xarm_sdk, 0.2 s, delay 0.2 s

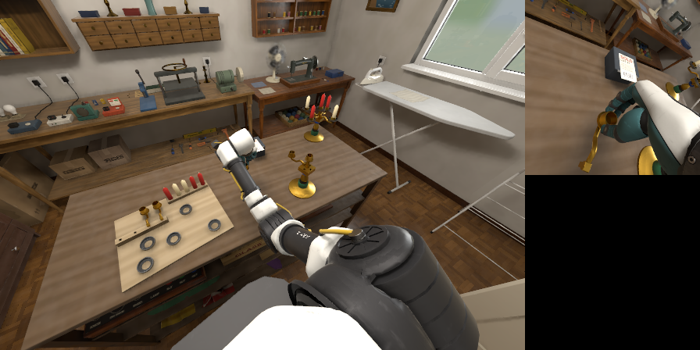R 577 -348 147, -3 3 -100, 78 -62 -4, 19, tips 16 29 126, 21 65 128, 4 62 127, -10 40 66, -21 39 60. Base. Head -37 46. Camera 57 -52 696, 55 -42 -72, -61 -79 0
arm.set_servo_cartesian([577.4, -347.7, 146.7, -177.8, -0.4, 51.4])
arm.set_gripper_position(169)
arm.move_thumb(15.5, 29.4, 126.4)
arm.move_index(21.3, 64.8, 127.5)
arm.move_middle(3.6, 62.2, 127.1)
arm.move_ring(-9.8, 40.1, 66.3)
arm.move_little(-21.2, 39.3, 59.9)
base.move(0.0, 0.0, 0.0)
head.move(-37.4, 45.8)

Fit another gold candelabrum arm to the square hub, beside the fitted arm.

arm.set_servo_cartesian([593.2, -436.8, 172.2, -178.7, -0.5, 36.3])
arm.set_gripper_position(39)
arm.move_thumb(16.6, 54.9, 118.4)
arm.move_index(20.3, 52.1, 124.1)
arm.move_middle(4.4, 51.9, 123.0)
arm.move_ring(-9.9, 40.3, 65.7)
arm.move_little(-20.6, 38.5, 59.2)
head.move(-37.3, 45.8)
